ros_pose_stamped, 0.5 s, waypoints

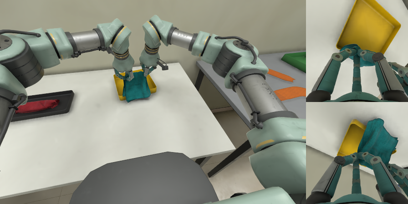R 667 -92 131, 32 11 -94, -18 98 5, 0, tips 0 -1 146, 4 7 148, -9 2 146. L 650 18 131, 34 1 -94, 88 -36 31, 2, tips 0 8 147, 8 -5 147, -8 -6 146. Base. Head -11 46. Camera 106 -16 500, 68 -13 -72, -19 -98 0
right_pose: {position: {x: 0.6674, y: -0.0919, z: 0.1311}, orientation: {x: -0.084, y: 0.982, z: 0.039, w: 0.167}}
right_gripper: {position: 0.0000}
right_thumb: {thumb_x: 0.0000, thumb_y: -0.0012, thumb_z: 0.1459}
right_index: {index_x: 0.0041, index_y: 0.0073, index_z: 0.1476}
right_middle: {middle_x: -0.0087, middle_y: 0.0018, middle_z: 0.1455}
left_pose: {position: {x: 0.6502, y: 0.0177, z: 0.1313}, orientation: {x: 0.813, y: 0.556, z: 0.144, w: 0.094}}
left_gripper: {position: 0.0021}
left_thumb: {thumb_x: 0.0000, thumb_y: 0.0083, thumb_z: 0.1465}
left_index: {index_x: 0.0076, index_y: -0.0048, index_z: 0.1471}
left_middle: {middle_x: -0.0082, middle_y: -0.0056, middle_z: 0.1462}
base: {forward: 0.0000, left: 0.0000, turn_left: 0.000}
head: {pan: -0.190, tilt: 0.804}

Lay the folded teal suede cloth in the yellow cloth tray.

right_pose: {position: {x: 0.7532, y: -0.0775, z: 0.0692}, orientation: {x: -0.085, y: 0.955, z: 0.047, w: 0.282}}
right_gripper: {position: 0.0311}
right_thumb: {thumb_x: 0.0000, thumb_y: 0.0211, thumb_z: 0.1301}
right_index: {index_x: -0.0241, index_y: -0.0138, index_z: 0.1205}
right_middle: {middle_x: 0.0194, middle_y: -0.0108, middle_z: 0.1239}
left_pose: {position: {x: 0.7357, y: 0.0313, z: 0.0703}, orientation: {x: 0.792, y: 0.539, z: 0.248, w: 0.145}}
left_gripper: {position: 0.0258}
left_thumb: {thumb_x: 0.0000, thumb_y: -0.0146, thumb_z: 0.1316}
left_index: {index_x: -0.0225, index_y: 0.0134, index_z: 0.1215}
left_middle: {middle_x: 0.0186, middle_y: 0.0112, middle_z: 0.1234}
